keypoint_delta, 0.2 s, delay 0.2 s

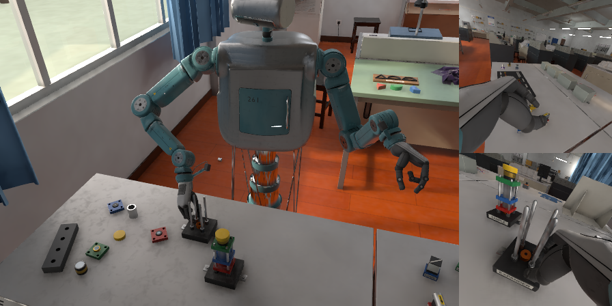R -157 928 985, 35 93 -14, -38 0 -92, 12, tips 15 28 124, 15 66 125, 6 44 67. L 492 672 815, -32 62 -72, -91 0 41, 11, tips 15 -28 124, 15 -66 125, 6 -44 74. Base. Camera 1770, -2 55 84, 100 4 0

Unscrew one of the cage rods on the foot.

R500497500498500496501500504t500503500i500497499m500500507 L500500500496500502504500498t500500500i500500500m500500500 B500500500
